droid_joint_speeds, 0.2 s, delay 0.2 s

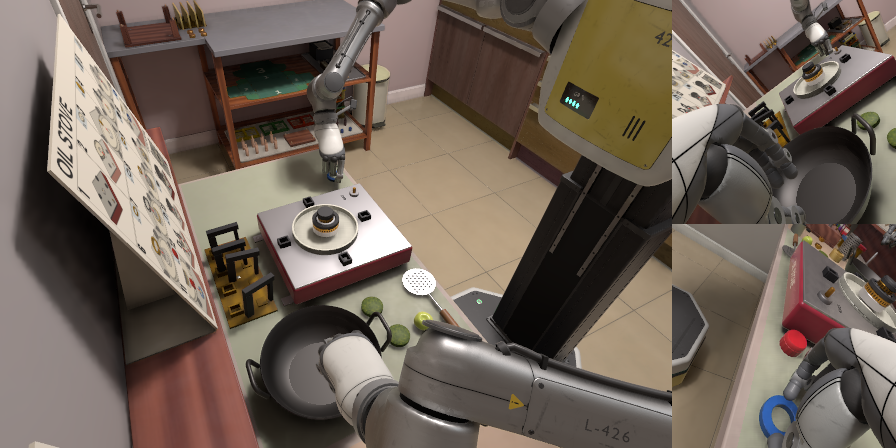R joints 17 88 -55 107 122 -36 -82, 393 -470 7, 0 -1 -100, 26 96 -1, 21, tips 15 23 122, 17 74 123, 7 47 69, -11 45 62. L joints 55 48 -51 86 110 -62 -57, 666 140 158, 0 -20 -98, 0 98 -20, 26, tips 15 -30 134, 25 -71 135, 7 -72 135, -11 -43 71. Torso joints 794. Base. Camera 799 350 699, -32 -64 -69, -90 44 1

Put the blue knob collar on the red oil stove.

[0.01, 0.15, 0.06, 0.15, 0.04, -0.01, 0.08, 0.94, 0.000, 0.000, 0.000, 0.000, 0.000, 0.000, 0.000, 0.000, 0.000, 0.000, 0.007, -0.001, 0.00, 0.00, 0.00, 0.00, 0.00, 0.00, 0.00, 0.75, 0.000, 0.000, 0.000, 0.000, 0.000, 0.000, 0.000, 0.000, 0.000, 0.000, 0.000, 0.000, 0.000, 0.000, 0.000, 0.00]
